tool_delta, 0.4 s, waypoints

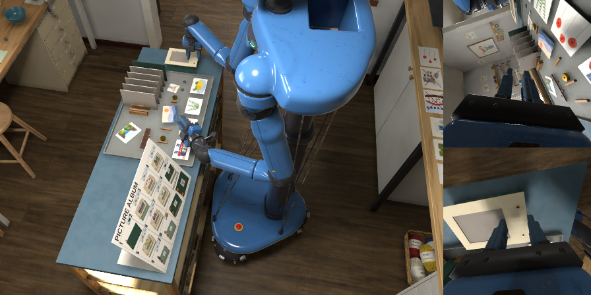R -135 1452 1487, 0 100 0, 99 0 -15, 43. L -166 1360 1010, -50 15 85, -33 88 -35, 22. Base. Camera 1510, 0 84 54, 100 -1 0

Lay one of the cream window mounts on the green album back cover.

R500500526500499500495 L500500500 B500500501
